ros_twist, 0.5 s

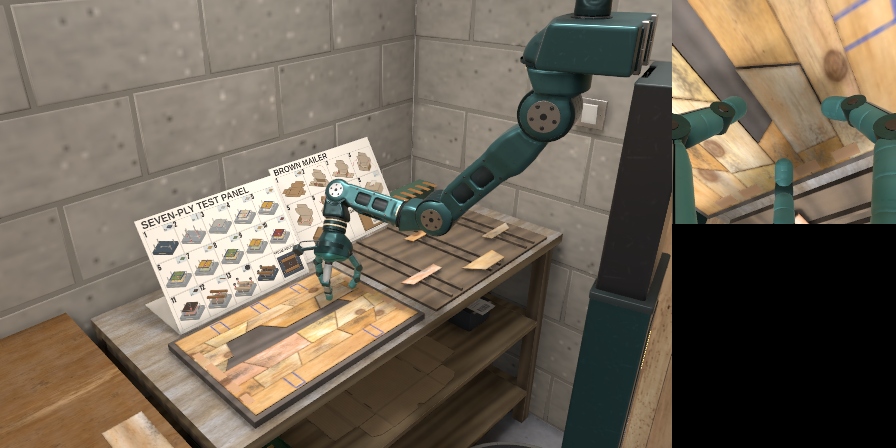R 542 93 58, 1 -1 -100, 28 -96 1, 73, tips 0 -45 153, 39 22 153, -39 22 153. Base. Camera -203 1150 867, 51 -74 -44, -83 -56 -3

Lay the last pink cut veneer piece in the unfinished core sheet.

twist: {linear: {x: 0.000, y: 0.000, z: 0.044}, angular: {x: 0.00, y: 0.00, z: 0.00}}
gripper: {position: 0.073}
thumb: {thumb_x: 0.000, thumb_y: 0.000, thumb_z: 0.000}
index: {index_x: 0.000, index_y: 0.000, index_z: 0.000}
middle: {middle_x: 0.000, middle_y: 0.000, middle_z: 0.000}
cmd_vel: {linear: {x: 0.000, y: 0.000}, angular: {z: 0.000}}
